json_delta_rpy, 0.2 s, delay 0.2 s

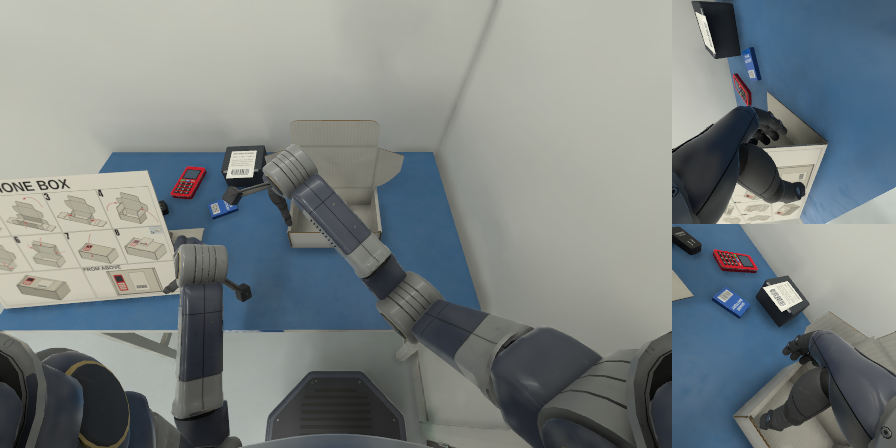R 524 134 923, 0 -1 -100, 91 42 0, 87, tips 15 -5 124, 21 97 125, 4 97 125, -13 98 121, -28 98 106. L 368 356 871, -18 75 -64, -95 3 31, 70, tips 14 -4 124, 21 -89 126, 4 -89 125, -12 -89 122, -27 -92 108. Base. Head 0 55. Camera 105 1 1445, 57 0 -82, 0 -100 0

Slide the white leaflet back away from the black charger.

{"right": {"grip": 0.90}, "left": {"position": {"x": -18.3, "y": -2.1, "z": 0.1}, "rotation": {"roll": -0.1, "pitch": 0.0, "yaw": -1.2}}}
